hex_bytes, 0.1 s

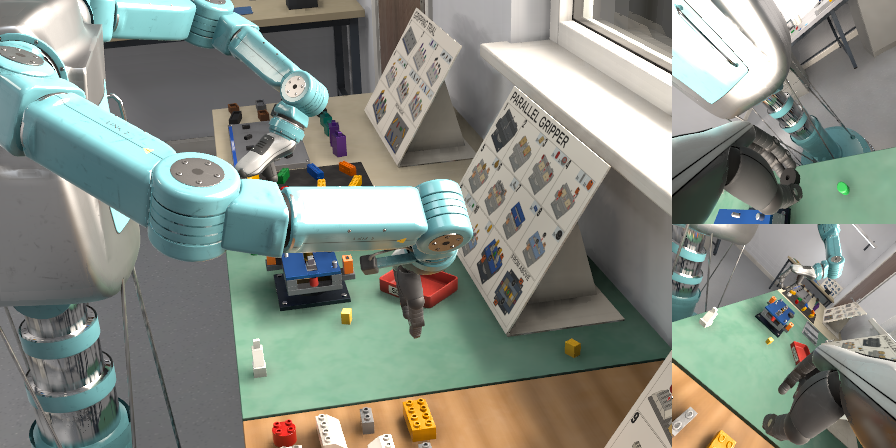R 60 640 1056, 0 100 0, -13 0 99, 18, tips 15 24 124, 15 70 126, 6 43 74. L -184 665 1509, -4 100 -2, 77 4 64, 17, tips 15 -31 124, 24 -62 125, 6 -64 125. Base. Camera 773, -3 42 91, 100 6 0

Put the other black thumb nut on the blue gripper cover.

800800800800800800CFE8008008008008008008008008006EA7B17B07FF80480AF86800800800800800800800800800800800800
